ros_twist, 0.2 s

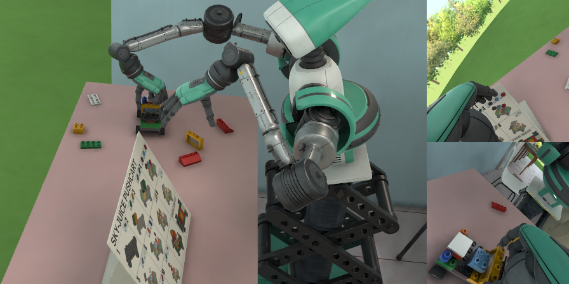R 555 -155 89, 0 1 -100, -100 -10 0, 40, tips 14 8 124, 14 81 125, 6 45 63, -10 43 55, -22 42 50. L 416 269 322, 0 0 -100, -100 0 0, 96, tips 15 12 123, 21 -106 124, 4 -106 125, -12 -107 122, -28 -104 102. Base. Camera 349 1708 1251, 0 -82 -57, -100 -6 8

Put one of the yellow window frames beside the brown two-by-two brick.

right_twist: {linear: {x: -0.002, y: 0.001, z: -0.048}, angular: {x: 0.00, y: 0.00, z: 0.00}}
right_gripper: {position: 0.025}
right_thumb: {thumb_x: 0.008, thumb_y: 0.053, thumb_z: -0.017}
right_index: {index_x: 0.008, index_y: -0.051, index_z: -0.018}
right_middle: {middle_x: 0.000, middle_y: 0.000, middle_z: 0.000}
right_ring: {ring_x: 0.001, ring_y: -0.002, ring_z: 0.006}
right_little: {little_x: -0.002, little_y: 0.000, little_z: 0.005}
left_twist: {linear: {x: 0.000, y: 0.000, z: 0.000}, angular: {x: 0.00, y: 0.00, z: 0.00}}
left_gripper: {position: 0.096}
left_thumb: {thumb_x: 0.000, thumb_y: 0.000, thumb_z: 0.000}
left_index: {index_x: 0.000, index_y: 0.000, index_z: 0.000}
left_middle: {middle_x: 0.000, middle_y: 0.000, middle_z: 0.000}
left_ring: {ring_x: 0.000, ring_y: 0.000, ring_z: 0.000}
left_little: {little_x: 0.000, little_y: 0.000, little_z: 0.000}
cmd_vel: {linear: {x: 0.000, y: 0.000}, angular: {z: 0.00}}
